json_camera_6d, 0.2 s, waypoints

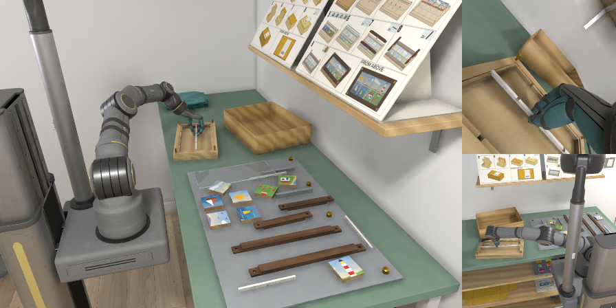R -144 -88 1491, 6 90 43, 99 -11 8, 1, tips 13 32 105, 17 45 105, 4 45 105. Base. Camera 631, -3 -89 -45
{"arm": {"position": [-0.144, -0.088, 1.491], "rotation": [-0.117, -0.422, 0.899, 0.991, -0.107, 0.079], "gripper": 0.001, "thumb": [0.013, 0.032, 0.105], "index": [0.017, 0.045, 0.105], "middle": [0.004, 0.045, 0.105]}, "base": [0.000, 0.000, 0.000]}

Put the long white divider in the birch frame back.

{"arm": {"position": [-0.146, -0.087, 1.490], "rotation": [-0.118, -0.423, 0.898, 0.991, -0.108, 0.079], "gripper": 0.000, "thumb": [0.013, 0.041, 0.102], "index": [0.017, 0.040, 0.103], "middle": [0.004, 0.042, 0.104]}, "base": [0.000, 0.000, 0.000]}
